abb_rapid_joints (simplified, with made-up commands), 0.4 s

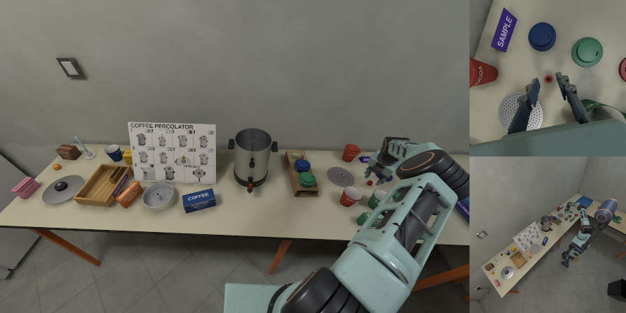R joints 51 76 27 49 -45 42 -144, 598 -517 55, 21 -30 -93, -82 -58 0, 43. Torso joints 412. Base. Camera 1 139 771, 71 3 -71, 4 -100 0
MoveAbsJ [51.1,76.2,26.9,49.0,-44.8,41.7,-143.9], v10, fine, tool0;
g_MoveTo 42.7;
Set_torso [412.1];
Set_base [0.0,0.0,0.0];

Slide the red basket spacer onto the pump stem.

MoveAbsJ [50.4,80.0,26.8,44.8,-44.8,41.4,-145.1], v80, fine, tool0;
Set_base [0.0,0.1,0.0];
